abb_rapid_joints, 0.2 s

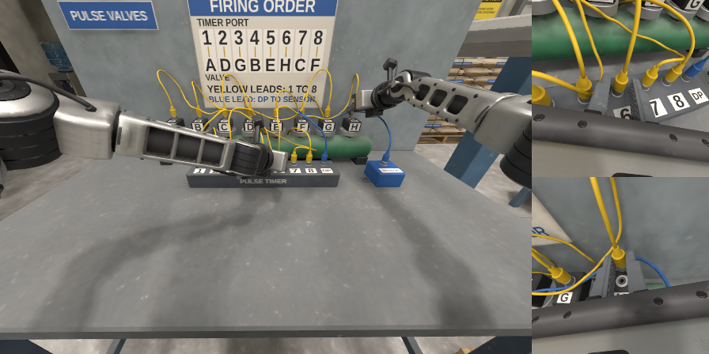R joints 102 27 -101 33 -72 32 -8, 790 -295 182, 89 16 -43, 18 -98 0, 16. L joints 109 14 -120 88 -149 37 97, 632 -35 75, 83 -38 -42, -42 -91 0, 26. Torso joints 283. Base. Head 0 32. Camera 129 0 327, 84 0 -54, 0 -100 0
T_ROB_R: MoveAbsJ [101.9,26.9,-100.9,33.3,-72.1,31.8,-8.2], vmax, fine, tool0;
T_ROB_R: g_MoveTo 16.2;
T_ROB_L: MoveAbsJ [108.8,14.1,-120.2,88.4,-149.0,36.9,96.8], vmax, fine, tool0;
T_ROB_L: g_MoveTo 26.2;
Set_torso [282.7];
Set_base [0.0,0.0,0.0];
Set_head [0.1,32.4];

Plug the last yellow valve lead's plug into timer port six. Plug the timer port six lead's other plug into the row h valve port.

T_ROB_R: MoveAbsJ [102.8,28.7,-102.6,37.2,-73.7,30.6,-4.9], vmax, fine, tool0;
T_ROB_R: g_MoveTo 0.2;
Set_base [0.1,0.0,0.0];
